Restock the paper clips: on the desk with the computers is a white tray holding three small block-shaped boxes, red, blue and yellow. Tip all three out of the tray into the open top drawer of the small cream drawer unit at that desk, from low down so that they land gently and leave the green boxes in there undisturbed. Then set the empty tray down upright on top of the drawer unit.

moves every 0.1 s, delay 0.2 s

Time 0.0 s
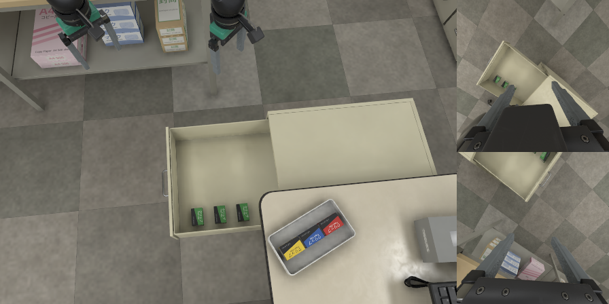C571 R420675369500600500421500438080e389571399 L499679369500600498565501576080e475576408

hold
B502501496
B508504486
B517508473
B526512460
B533515448
B538518438
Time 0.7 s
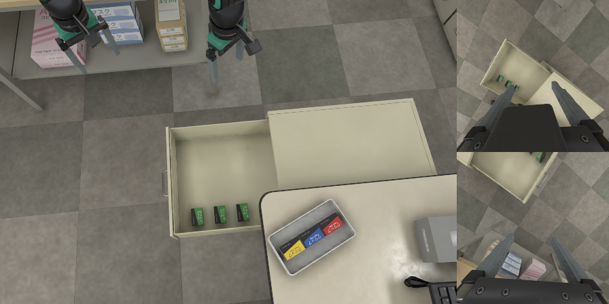C571 R419675362500600500417500444080e390571394 L497679357500600498571501571080e477576397

B543520431
B546520427
B548520425
B547520426
B544520429
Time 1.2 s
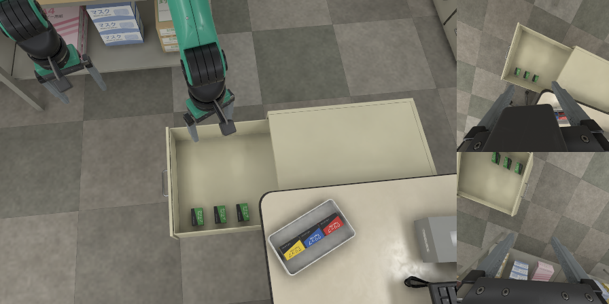C571 R410675338500600500405500467080e390571377 L485679313500600499586501550080e475576356

B540518435
B536516443
B529513453
B521510465
B513506479
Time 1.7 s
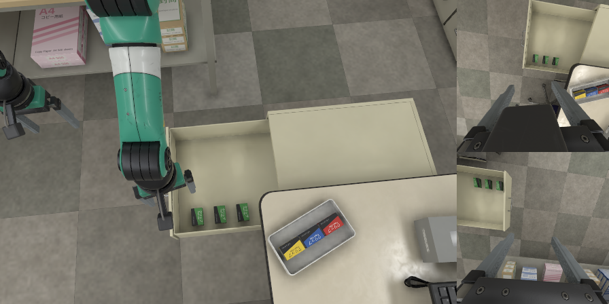C571 R398675319500600500400500490080e387571361 L464679277499600499596501529080e465575322

hold
hold
hold
hold
hold
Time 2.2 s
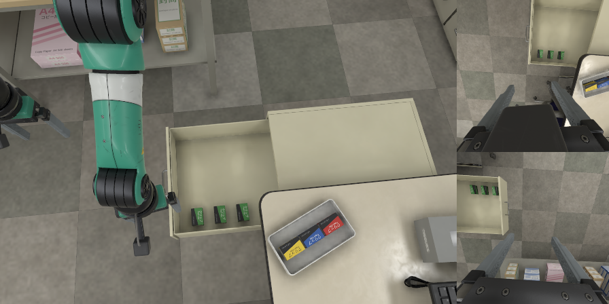C571 R395675316500600500400500494080e386571359 L460679272499600499597501525080e463576317

hold
L499500499
L497500495498498502500
L492499488495494504500
L488498479490489508500
L483495469486484512500
L481490459482478515500
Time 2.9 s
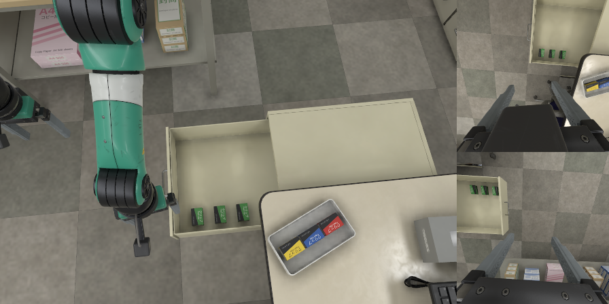C571 R395675316500600500400500494080e386571359 L459679270497600495596505529080e463576317

L481484449478472519500
L485475441475467522500
L494465434472461525500
L507453429469455528500
L525444431467449531500
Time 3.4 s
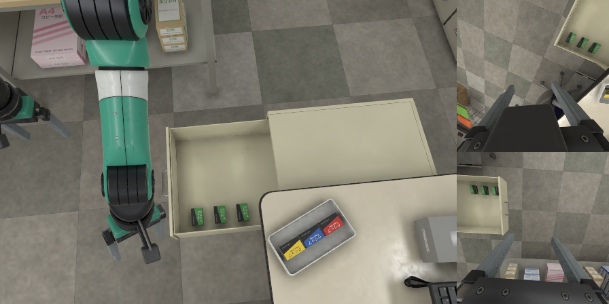C571 R395675316500600500400500494080e386571359 L451673250480591462574539555080e464577320

L545436437466444534500
L568432450466440536500
L589433468466436538500
L606440493467432539500
L617451518467429540500
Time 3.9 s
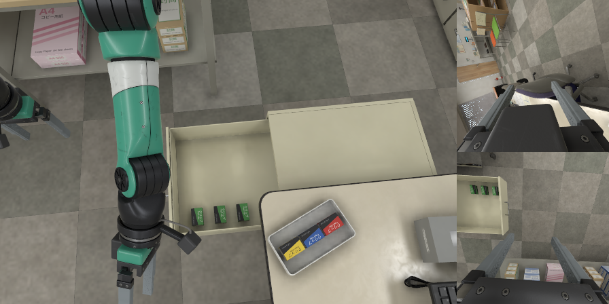C571 R395675316500600500400500494080e386571359 L467648223496553415496585553080e467580326

L620465543469427539500
L614476559470428537500
L600480564470430533500
L583479559471434528500
L566473549472438522500
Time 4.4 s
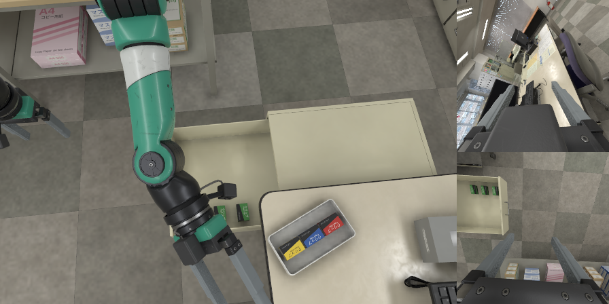C571 R395675316500600500400500494080e386571359 L514631234561530427432567470080e468582332

L549468540474442518500
L532467535476445515500
L518468533478449514500
L505471531481453512500
L496474529484457511500
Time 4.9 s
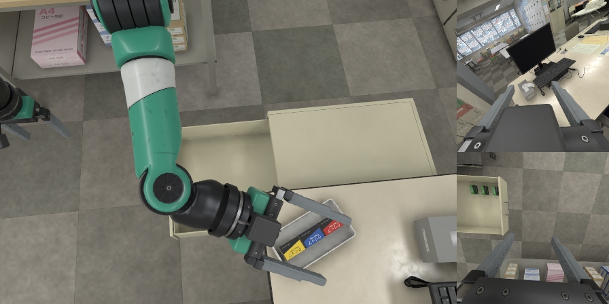C571 R395675316500600500400500494080e386571359 L538619253592536484474524406080e471575317

L489476525487461509500
L485478521489466508500
L483480518492471507500
L483482514494476506500
L485485511496481505500
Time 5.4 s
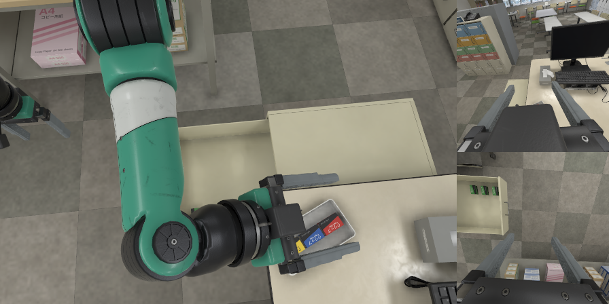C571 R395675316500600500400500494080e386571359 L536609264582551526529502404080e474566305

L488489508497486504500
L492493505499491503500
hold
hold
hold
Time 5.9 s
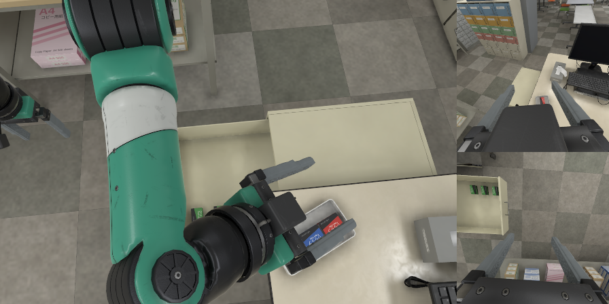C571 R395675316500600500400500494080e386571359 L531604268571557541550500413080e475561300

hold
hold
R500501500e500501500 L500501500
R500504500e500504500 L500504500e500506501
R500510500e500510500 L500509500e500511501
R500516500e500516500 L500515500e500517501
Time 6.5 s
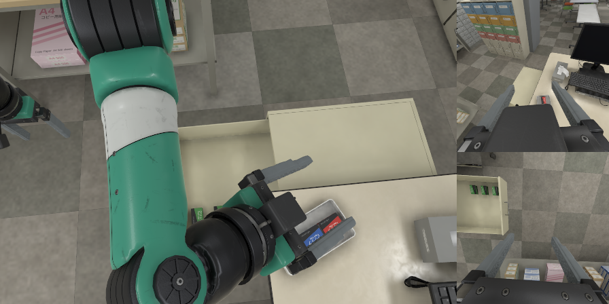C571 R395675316500600500400500494080e386571359 L530604268571557541550500414080e475561300

R500521500e500522500 L500521500e500522500
R500527500e502517491 L500527500e500525500
R500532500e503514485 L500532500e500526500
R500533499e502518488 L500533500e500527500
R500532499e501524495 L500532500e500528500
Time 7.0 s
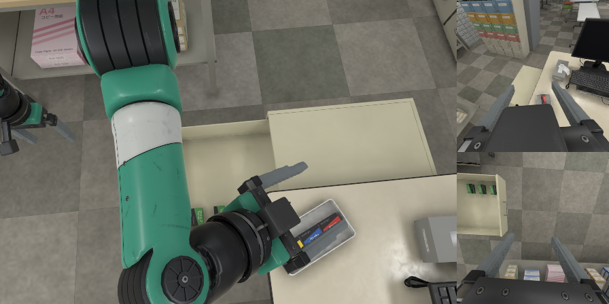C571 R395685316500600500400500494080e387578357 L530613268571557542550501414080e475570300

R500530499e500528499 L500529500e500529500
R500530499e500529500 L500530500e500529500
R500530499e500529500 L500529500e500529500
R500530499e500529500 L500529500e500529500
R500530499e500529500 L500528500e500529500
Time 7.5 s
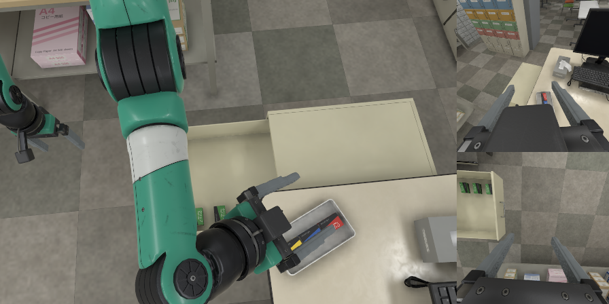C571 R395698316500600499400500494080e387589355 L530627268571557542550501414080e475582300

R501530499e500528500 L500528500e500529500
R501530499e500529500 L500529500e500529500
R501531499e500529501 L500530500e500529500
R500530499e500529501 L500530500e500529500
R500530500e500529500 L500529500e500529500
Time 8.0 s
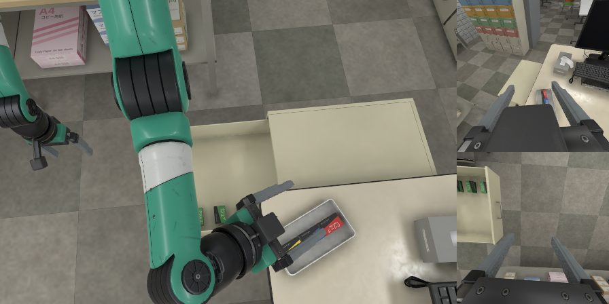C571 R395710316500600499400500494080e387602355 L530639268571557542550501414080e475595300

R500530499e500528500 L500529500e500529500
R500530499e500528500 L500528500e500529500
R500530499e500529500 L500529500e500529500
R500530499e500529501 L500529500e500529500
R500530499e500529501 L500530500e500529500
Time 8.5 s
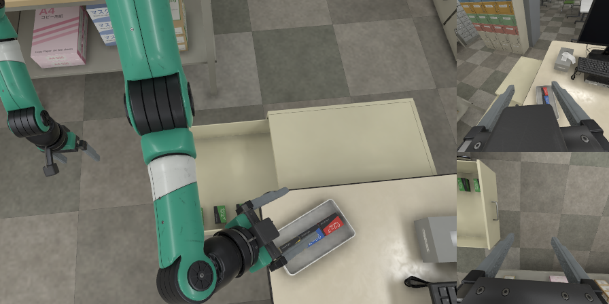C571 R395723316500600499400500494080e387614355 L530651268571557542550501414080e475607300

R500529499e500529500 L500528500e500529501
R500525499e498535508 L500525500e500530501
R500520499e497537515 L500519500e499526501
R500514500e497528513 L500514500e500519501
R500508501e499515507
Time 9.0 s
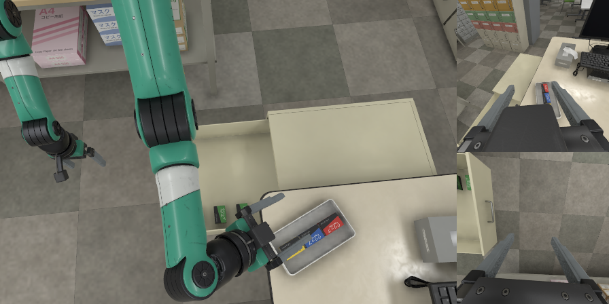C571 R395734316500600500400500494080e387628357 L530663268571557541550500414080e475619300

hold
hold
hold
R500501501e500501500 L500502500
R500504500e500504500 L500504500e500504500
R500509500e500509500 L500509500e500510500
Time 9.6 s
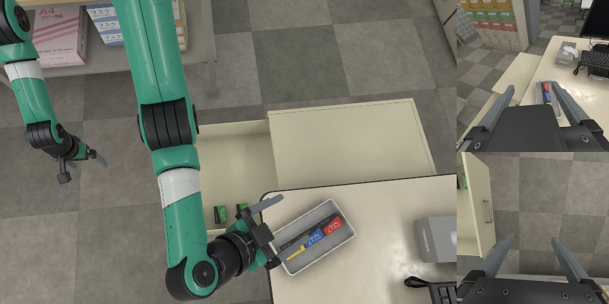C571 R395736316500600500400500494080e386632359 L530665268571557541550500414080e475622300

R500515500e500515500 L500515500e500516500
R500521500e500520499 L500521500e500521500
R500527500e502516490 L500527500e500524500
R500532500e503514485 L500531500e500526499
R500533499e502518488 L500533499e500527500
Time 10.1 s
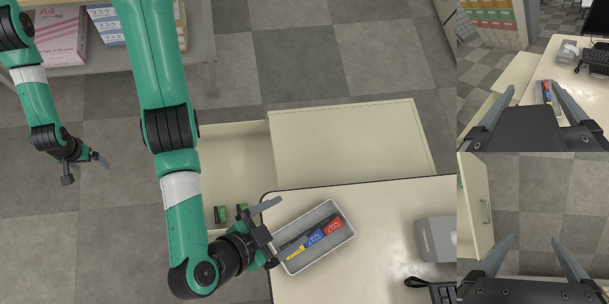C571 R395743317500600500400500494080e387637358 L530671268571557541550501414080e475628300

R500532499e501524495 L500532499e500528500
R500530500e500528499 L500530500e500529500
R500530499e500529500 L500529500e500529501
R500530499e500529501 L500529500e500529501
R500530499e500529500 L500529500e500529501
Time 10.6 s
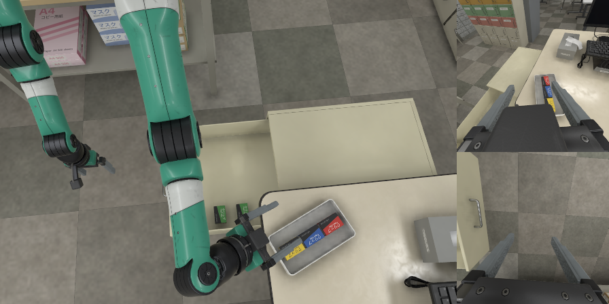C571 R395756317500600499400500494080e387647355 L530685268571557541550500414080e475640300

R500530499e500529500 L500529500e500529501
R500529499e500528500 L500529500e500529501
R501531499e500529501 L500530500e500529500
R501531499e500529501 L500530500e500529500
R500530500e500529501 L500529500e500529500
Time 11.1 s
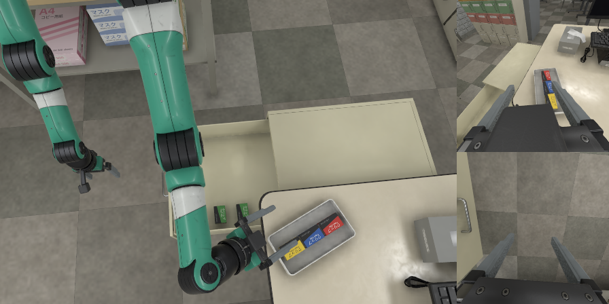C571 R395768316500600499400500494080e387660355 L530697268571557541550500414080e475653300

R500531499e500529501 L500529500e500529500
R500530499e500529500 L500528500e500529501
R500530499e500528500 L500529500e500529501
R500530499e500529500 L500529500e500529501
R500530499e500529500 L500529500e500529501
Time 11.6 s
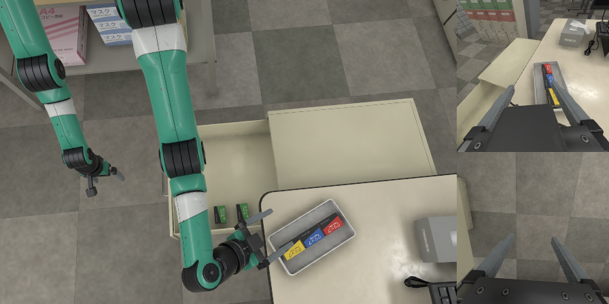C571 R395781316500600499400500494080e387672355 L530710268571557541550500414080e475665300

R500529499e500529500 L500529500e500529501
R500528500e500529500 L500528500e500529501
R500526499e499534507 L500525500e500530501
R500521499e497538515 L500521500e500527501
R500515500e497530514 L500515500e500520501
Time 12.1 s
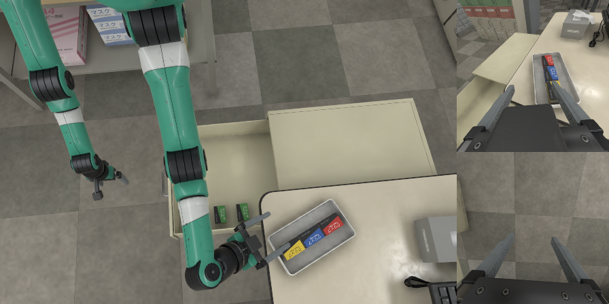C571 R395793316500600500400500494080e387685355 L530722268571557541550501414080e475678300

R500509501e499517508 L500509500e500511501
Re500505502
hold
hold
hold
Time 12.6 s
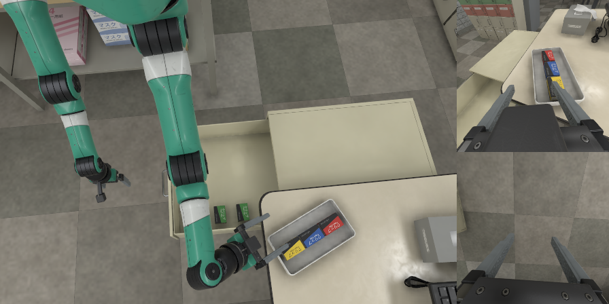C571 R395797316500600500400500494080e386693359 L530725268571557541550500414080e475683300

R500500500 L502504502500500500460
L503508502500500500460
L505511503500500500460
L505511503499500500460
L505511503499500500467
L505512503
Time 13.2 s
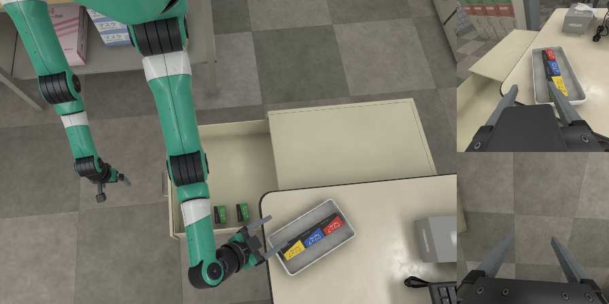C571 R395797316500600500400500494080e386693359 L532728269571557542550500414050e475683300

L506516504
L506519504
L506519504
L505516503
L504511502
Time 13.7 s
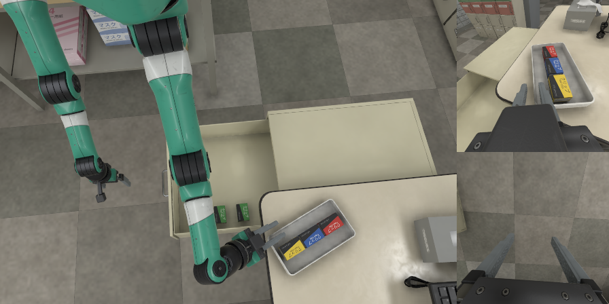C571 R395797316500600500400500494080e386693359 L534734270571557541550500414024e477683300

L502507501
L501504500
hold
hold
L500500500500500500476
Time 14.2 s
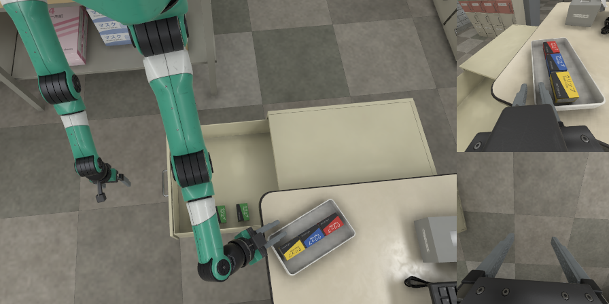C571 R395797316500600500400500494080e386693359 L535738271571558541550500414024e478682300

hold
L500500500
hold
hold
hold
L500500500
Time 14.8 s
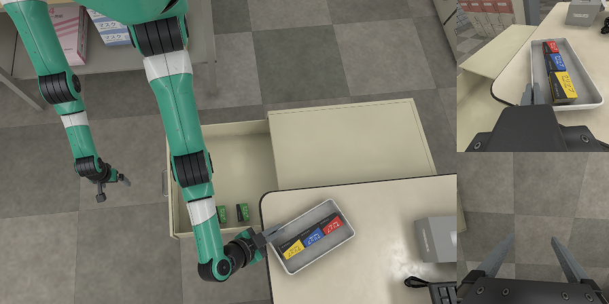C571 R395797316500600500400500494080e386693359 L535738271571558541550500414003e478682300

L499497500
L498493499
L498487498
L498482497
L497480498
L497480498
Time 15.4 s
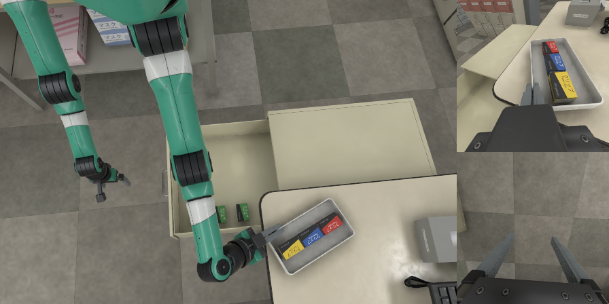C571 R395797316500600500400500494080e386693359 L534735271570559541550500414003e477683301

L497485499
L499490499
hold
hold
hold
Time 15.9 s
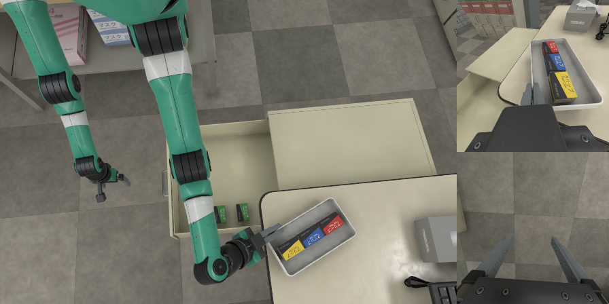C571 R395797316500600500400500494080e386693359 L533729270570558541550500414003e476684301

L500498500500500498500
hold
hold
hold
B497498500
B490495501
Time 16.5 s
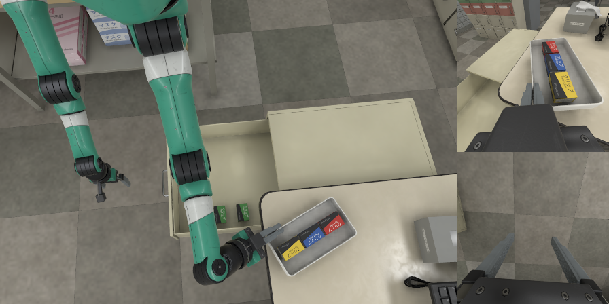C571 R395797316500600500400500494080e386693359 L533729270571558541550500414003e476684301

B480489502
B469483502
B460478502
B453475503
B447472504
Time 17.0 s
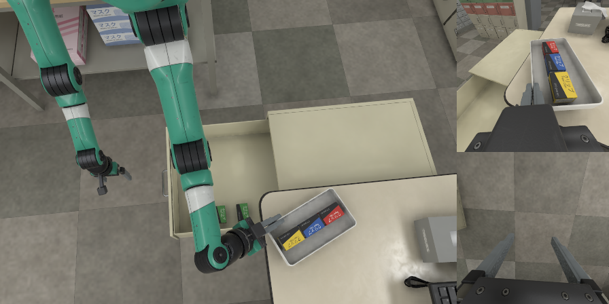C571 R395797327500600500400500493080e387693373 L534729282570558542551500414003e477684316

B444469504
L501500501 B443468504
B443469503
B446471503
B451474503
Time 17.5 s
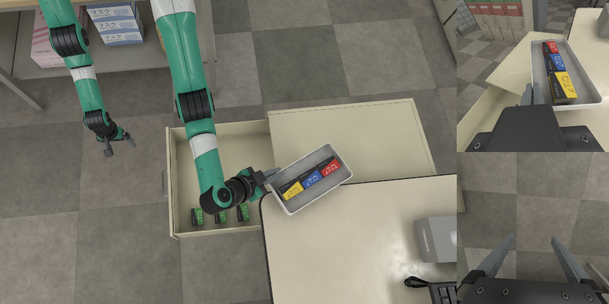C571 R396797361500600500400500492080e387693406 L535729317570558543552500415003e478684351

B459478503
B467482502
B476487502
B487493501
hold
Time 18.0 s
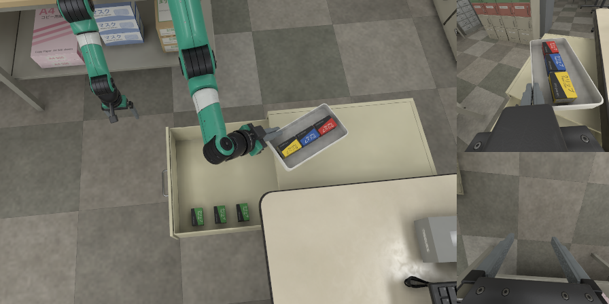C571 R397797387500600500400500491080e387693430 L536729345569558543553500415003e478684375

hold
hold
hold
hold
hold
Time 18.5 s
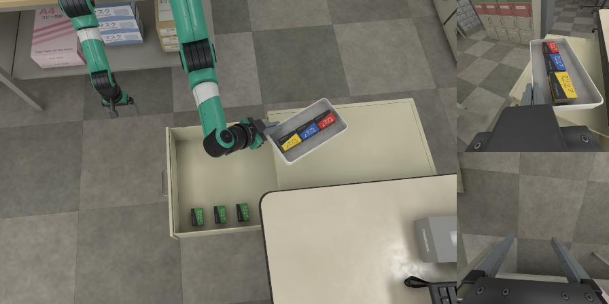C571 R397797388500600500400500491080e387693431 L536729346569558543553500415003e478684376

hold
L498497497502505499500
L495495495505511499500
L492493493508516499500
L490492492510519498500
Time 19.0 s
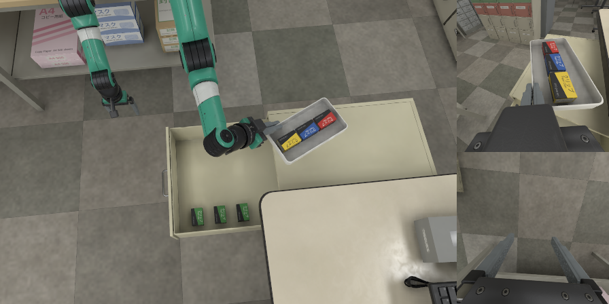C571 R397797389500600500400500491080e387693431 L536729346571557542550501414003e477686377

L490491491510520498500
L490491491510521498500
L489491491510521498500
L488491491510520498500
L488490491510520498500
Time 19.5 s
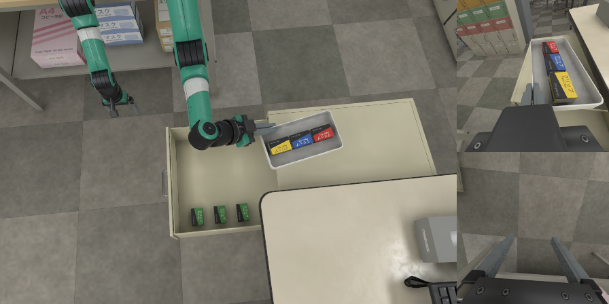C571 R397797389500600500400500491080e387693431 L532726342581552527523513404003e471693385

L488490490510520498500
L488490491509521498500
L487491491509521497500
L487491492509521497500
L487492492510521496500
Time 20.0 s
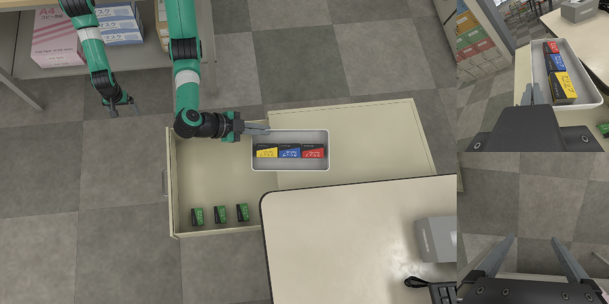C571 R397797389500600500400500491080e387693431 L527722338587548508493528404003e467699393

L487492492509520496500
L486492491509521495500
L486492491508520495500
L485493492509520494500
L485494492508520494500
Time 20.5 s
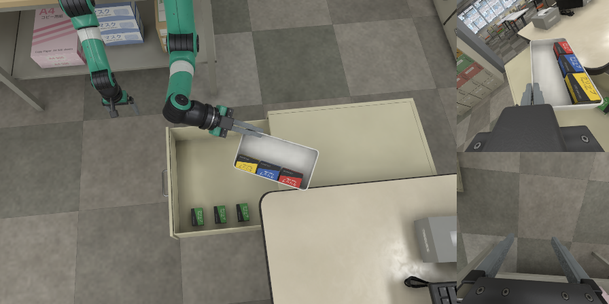C571 R397797389500600500400500491080e387693431 L521719335588545487466542416003e465703402

L485496492508520493500
L485497492508520492500
L486499493507520491500
L486502493507520491500
L486505494507519490500
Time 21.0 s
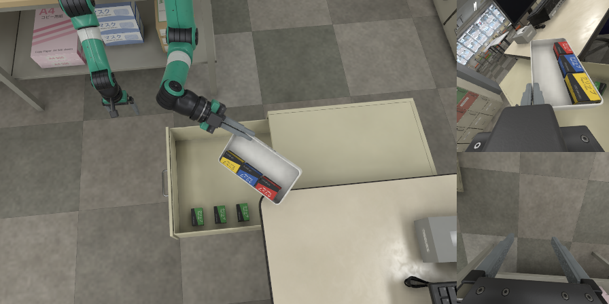C571 R397797389500600500400500491080e387693431 L514717332585540466448556436003e464706412

L487509495507519489500
L488512496507519488500
L490516497507518488500
L492518498506518487500
L493519499506517486500
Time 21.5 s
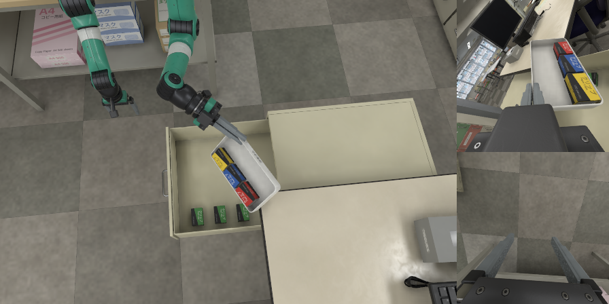C571 R397797389500600500400500491080e387693431 L508721329578533447442571459003e464708423

L493520500505517486500
L493521501505517486500
L493522502506517486500
L492522503506517486500
L491522503506517485500
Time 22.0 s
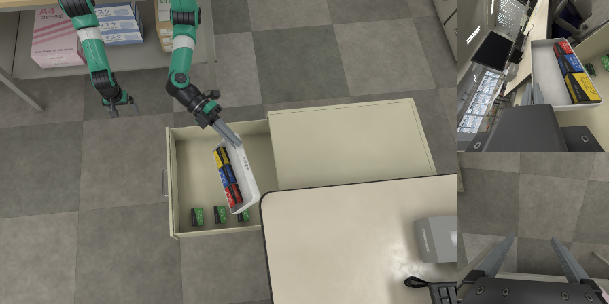C571 R397797389500600500400500491080e387693431 L505729329568523430451585480003e465708433

L490521504507517486500
L489521504508517486500
L488520505508516486500
L487520505509516486500
L485519506509515486500
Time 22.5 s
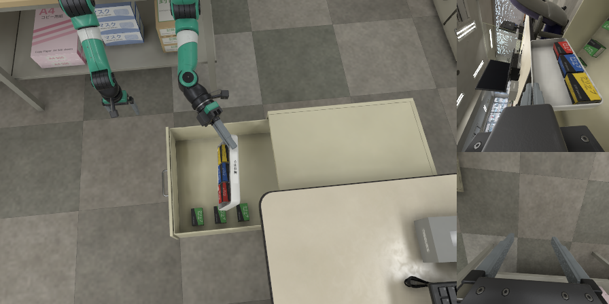C571 R397797389500600500400500491080e387693431 L501739331552519417468595501003e464708440

L484518507510515486500
L481516509510514485500
L479515512509513484500
L477514514507511483500
L476512514504509482500
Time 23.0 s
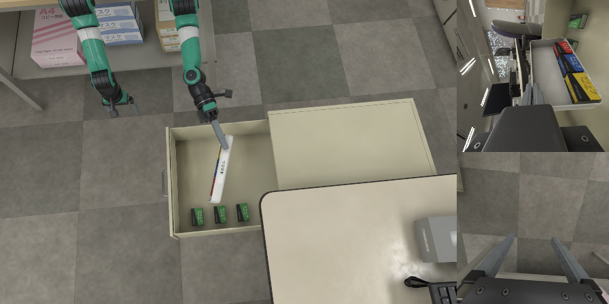C571 R397797389500600500400500491080e387693431 L495747334537522410491597520003e463707445

L476510510501507481500
L477508505497507481500
L478506503496507482500
L480505502496506483500
L482503503497505484500
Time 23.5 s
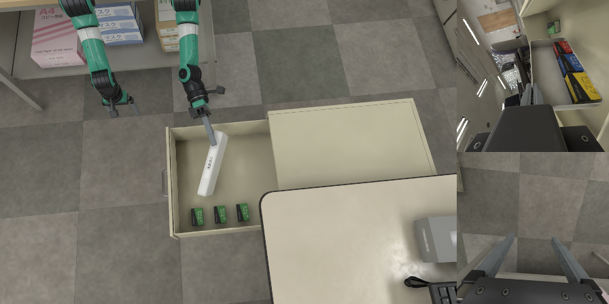C571 R397797389500600500400500491080e387693431 L485753338532516407520595523003e465707445

L485502503496505485500
L488501503497505486500
L490502503497505488500
L492503503497504489500
L493504503497503489500
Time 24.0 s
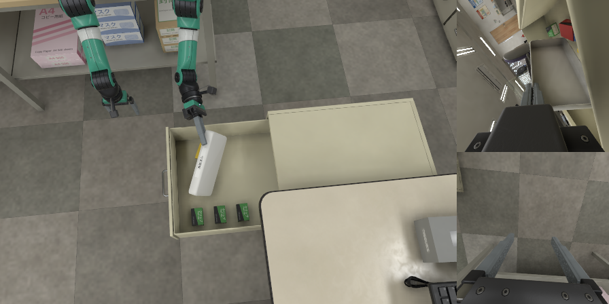C571 R397797389500600500400500491080e387693431 L478754340527505404543589516003e466708441

L493504503497503489500
L493503503498503490500
L494502502
L497500501499502497500
L499500500
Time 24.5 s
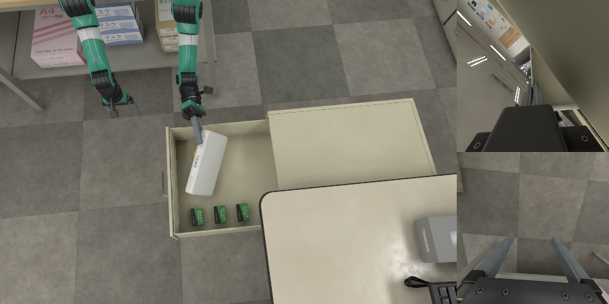C571 R397797389500600500400500491080e387693431 L475755341522497403557582511003e466708436

hold
hold
hold
L503489499501498503500
L507478498501496507500
